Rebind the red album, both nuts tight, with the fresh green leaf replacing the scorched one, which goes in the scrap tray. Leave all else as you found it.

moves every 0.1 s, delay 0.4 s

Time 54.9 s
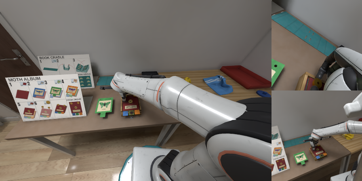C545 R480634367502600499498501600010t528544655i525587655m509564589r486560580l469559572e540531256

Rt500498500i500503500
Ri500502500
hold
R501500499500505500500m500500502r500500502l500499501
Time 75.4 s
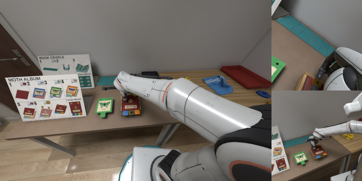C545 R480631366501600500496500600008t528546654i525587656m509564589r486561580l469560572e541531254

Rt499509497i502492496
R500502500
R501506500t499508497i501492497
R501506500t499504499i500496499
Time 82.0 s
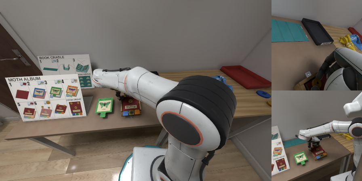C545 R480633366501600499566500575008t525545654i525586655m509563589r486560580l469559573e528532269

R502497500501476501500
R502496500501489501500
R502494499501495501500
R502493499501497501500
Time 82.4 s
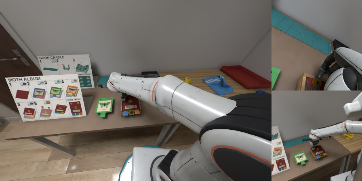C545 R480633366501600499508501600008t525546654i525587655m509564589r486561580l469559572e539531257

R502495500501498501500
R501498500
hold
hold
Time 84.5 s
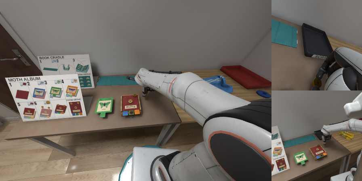C545 R522641379500600500549500587008t523546654i525587655m509564589r486561580l469559572e538531260

Rt500499500i500501500
Rt500499500i500501500
Rt500498500i500502500
Rt500498500i500502500
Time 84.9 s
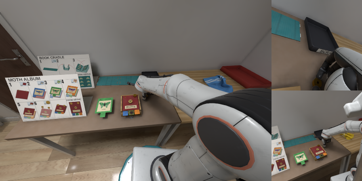C545 R522648379500600500549500587008t523546654i525587655m509564589r486561580l469559572e537531264

Rt500495501i499504500m500499503r500499502l500499502
Rt500495500i499504500m500499508r500498506
Rm500499508r500498505l501497507
Rt501499500i500501501m500500509r500498510l501499505
Rm500499508r500499507l500499503
Rm500499507r500499506l500500502
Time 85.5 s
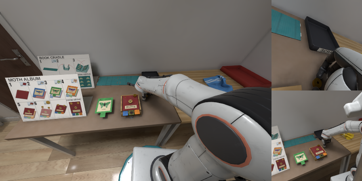C545 R522649379500600500549500587015t523541655i524592656m509564591r486560581l469558573e537531264

Ri500501500r500500503l500500502
Rl501500502
Rl501500502
R501497500l500500502
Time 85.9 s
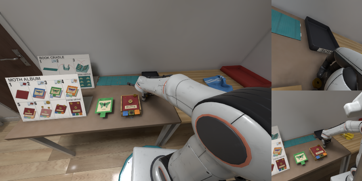C545 R522649379500600500549500587018t524539655i524594656m509562603r486557591l469557579e537531263

R501486499l500500502
R500472499l500500502
R497458498
R495454496500501500500l501499501
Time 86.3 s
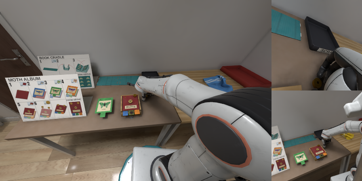C545 R522648379500600500549500587018t524539655i524594656m509562605r486557594l469556582e537531263

R493466495500507500500l501499501
R492483495499514500500
R491494496499518500500
R490496496499519500500
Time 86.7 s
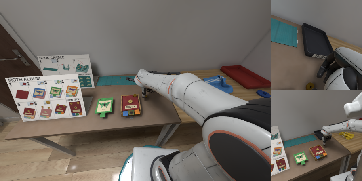C545 R521633379500600501550499587018t524539655i524595656m509562605r486557594l469556584e540531256

R490498495499519500500
R489499494499519500500
R488500494499518500500
R488500494499519500500
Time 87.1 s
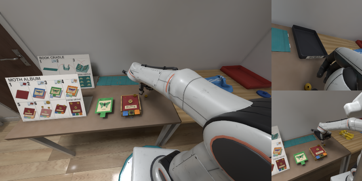C545 R517627377500600501569499572018t524539655i524595656m509562605r486557594l470555585e538531259

R488501494499519500500
R488501494499519500500
R488500493499519500500
R488500493499518500500
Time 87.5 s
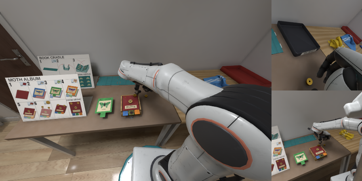C545 R512627374500600501587499549018t524539655i524595656m509562605r486557594l470555585e534531267

R488500493499519501500
R488501494499519501500
R489501494499518500500
R489501493499518500500
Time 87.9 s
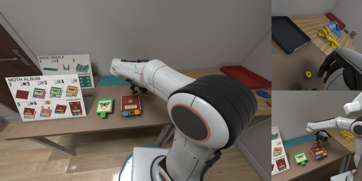C545 R506627371501600501597499523018t524539655i524595656m509562605r486557594l470555585e528533274

R489500494499518501500
R490500495500516501500
R494500496500512500500
R497500497499510500500
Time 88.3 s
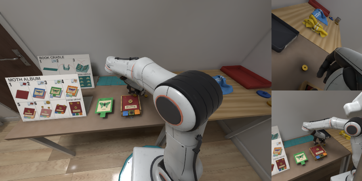C545 R501627369501600501600499495018t524539655i524595656m509562605r486557594l470555585e523536282

R499500498499521501500
R500500499500535501500
R500500501500541501500
R500500501499542501500
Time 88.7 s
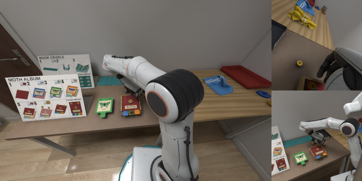C545 R497627367501600501597499475018t524539655i524595656m509562605r486557594l470555585e519538287

R501501500499542501500
R501501500500543501500
R501500500500543501500
R501499501500540501500
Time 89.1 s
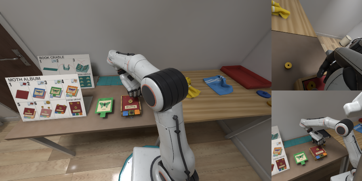C545 R497627367501600501568500426018t524539655i524595656m509562605r486557594l470555585e518544298

R502499500500525502500
R502498499500508502500
hold
hold
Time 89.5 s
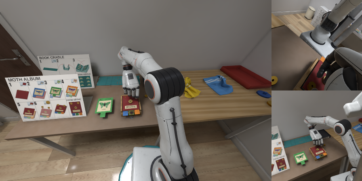C545 R496627368502600500510500400018t524539655i524595656m509562605r486557594l470555585e522547304

R500509500
R500517500
R500517500
R501511499
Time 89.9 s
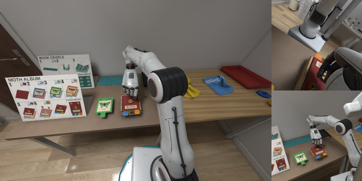C545 R496627368500600500503500400018t524539655i524595656m509562605r486557594l470555585e523546304

R501506499
R501501499
Rt500503500i500499501
Rt500505500i500496501
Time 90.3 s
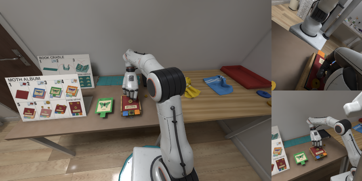C545 R496634368501600500503500400018t524539655i524595656m509562605r486557594l470555585e523547306

hold
Rt500499500i500496501
Rt500497500i500496501
Ri500496501
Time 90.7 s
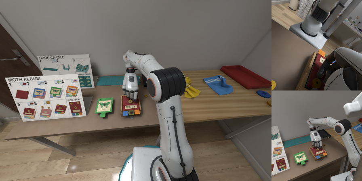C545 R496634368500600500503500400015t524542655i525593656m509562605r486557594l470555585e523547306

Rt500500499i500500501
Rt501506498i501497499m500500499r500500499l500500499
Rt501511497i501493497m500500496r500500496l500500496
Rt501514496i502488495m500500495l501501496
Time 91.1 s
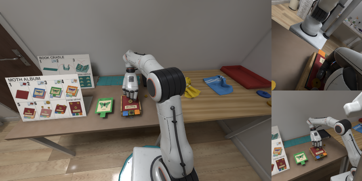C545 R496634368500600500503500400014t524540655i525588656m509562605r486557594l470555585e523547306

Rm500500495r500500496l501501496
Rt502512496i502489496m500500495r500500496l501501496
R501499499500497500500m500500496r500500496
R502500498500479500500m500500496r499501496l500501497
R502500498501460500500m500500496r499501496l500501497
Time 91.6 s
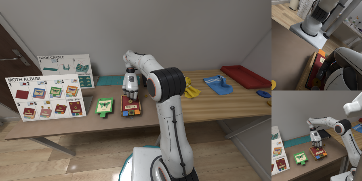C545 R496634368500600500503500400008t524545654i525586655m509562601r486557590l470556581e523547306

R502500498501450499500
R502500498500446499500t501511496i502490496m500500496r500501496l500501497
R502500499500445499500
R502499500500444498500m500501497r500502498l500501498
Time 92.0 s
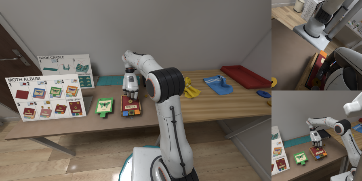C545 R496634368500600500524500403007t525545654i525586655m509562595r486557585l470557577e520547304

R502499500501444498500t501510496i502490496m500502498r500502498
R502499500501444499500l500501499
R501499501501446499500t501509496i501490496r499502499
R500499501501447499500t501508497i501492497
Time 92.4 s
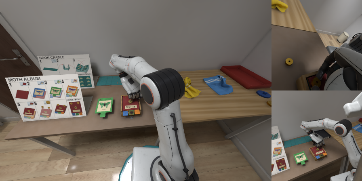C545 R497634367499600500587501450007t525546654i525586655m509562591r486558581l469559573e518541292

R500499500501462499500t501503499i501496499r500501500
Rt501499500i501500500r501499500
R499499500500515500500t500499500i500501500
R499499500500540501500t500498500i500501500r500499500
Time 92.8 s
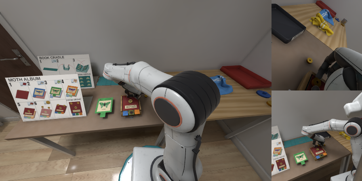C545 R498634367500600500595500531008t524546654i525587656m509564589r486561579l469560572e528533272

R498500500500552500500t500498500i500502500
R499501500500556500500i500501499
R499501500499556501500i500501499
R500501500499555501500m500499503r500499502l500499502
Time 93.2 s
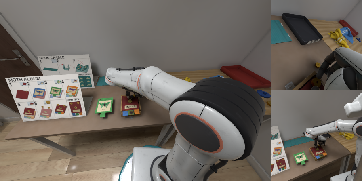C545 R497634367500600500593500536011t524544654i525589656m509564589r487560580l469560572e525534276

R500501500499555501500i499501500m500499508r500497504l501497504
R500501500499556501500t500502500i499500501m499498516r500498514l502496512
R500500501499554502500t500504501i500497502
R500499500499552502500t500501501
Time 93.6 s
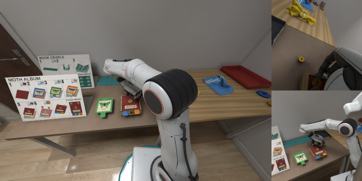C545 R497634367500600501589500455013t524542654i525590655m509564589r486560580l469560572e517542294

R501499500499537502500i500500501l500500502
R501500499500516502500t501505498i500498499m500500498r499500498l500500499
R500500498500489502500t502511495i501493496m500500495r499500496l500500496
R500500498500464501500t502514494i501490495r500500496l501501496
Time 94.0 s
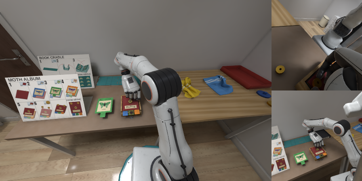C545 R496634368501600501528500404009t524544655i525588656m509561604r486557593l470555584e521547305

R500499498500450500500m500500495r500500496l501501496
R501499498501445499500t501512495i502489496m500500496r500500496l501501496
R501499498501445499500m500500496r500501496
R502498498500445498500m500500496r500501496l500501497
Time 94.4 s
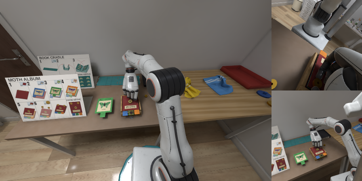C545 R496634368500600500519500402007t525546654i525587655m509562602r486557591l470555582e520547305

R502498499500444498500m500500496r500501496l500501497
R502498499501445499500t500512495m500500496r500501496l500501497
R502498499501446499500m501501496r500501496l500501497
R502498500501446499500t500511496i502490496
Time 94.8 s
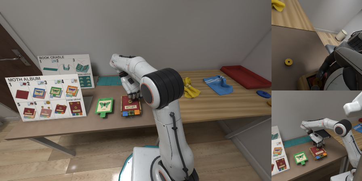C545 R497634367499600500585501447006t525546654i525587655m509562596r486558586l470557577e517541293

R501498499501459500500t500505498i501495498m500501500r499500500l501500500
R501498499502481500500t501500500i500499500m499499502r500500502l500499502
Rt500499500i499501500
R500498500501499500500t500498500i500501500r500500501
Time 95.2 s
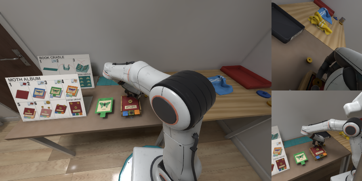C545 R497634367500600499596500528007t525546654i525587655m509562591r486559581l469558574e527533274

Rt500498499i500502499
Rt500497499i500502499
R501499499t500498500
R501499499500501501500t500500501i500499500m500500501r500500501
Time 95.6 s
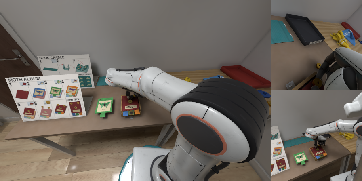C545 R497634367501600500585499553009t526545654i525589656m509562592r486559583l469557575e530532269

R501500499500515501500t500500501i500500501m500500506r500498504l501498503
R502500499500537500500t499500500m500500509r500497505l502497504
R501501499500551500500r500498504l501498504
R500501499499554500500t499500500m500500505r500500503
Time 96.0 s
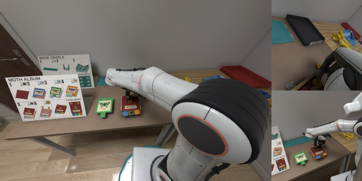C545 R497634367501600500585499553013t525542654i525591655m509562593r486558583l469557575e530532269

R499501499499556501500r500500503l500500502
R499502500499556501500i500501500m500500502l501500502
R500501500498555501500r500501502l501500502
R500501501498554501500m500501503r500501504l500501504
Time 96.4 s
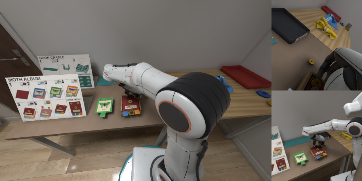C545 R498634367500600502600500500013t525542654i525591656m509561601r486556588l470555579e520537284

R500501501499555501500i500496501m500501502
R500500501500554502500
R500499500500541502500i500496501
R501500500500521502500t501505499i500499500m500500499r500500499l501500499
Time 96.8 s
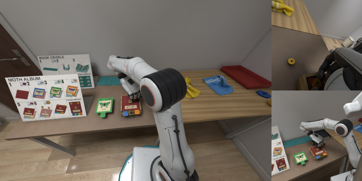C545 R497634367501600501567500426013t524542654i525592656m509561603r486556591l470555582e518546301

R501500499500494502500t501508498i501496498m500500496r500500496l501500496
R501500499500468501500t501511496i501493496m500500495
R501500498500452500500m500500495r500500496l501501496
R501499497500446499500t500510497i501492497m500500496r500500496l501501496
